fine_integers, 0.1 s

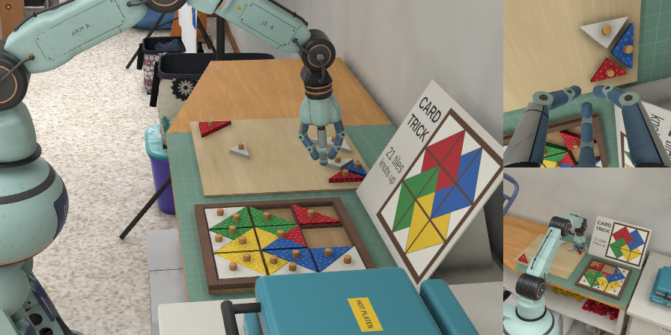R 665 18 77, 13 4 -99, 75 -66 7, 22, tips 0 -19 147, 17 9 147, -17 9 146. Base. Camera 249 -1655 842, 14 90 -42, 99 -14 2
66503,1827,7734,28362,12879,2057,2219,0,-1928,14686,1655,935,14698,-1663,917,14616,0,0,0

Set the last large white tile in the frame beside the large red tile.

68634,7474,7657,28330,12716,2842,2210,0,-1925,14691,1640,937,14702,-1677,914,14612,0,0,0
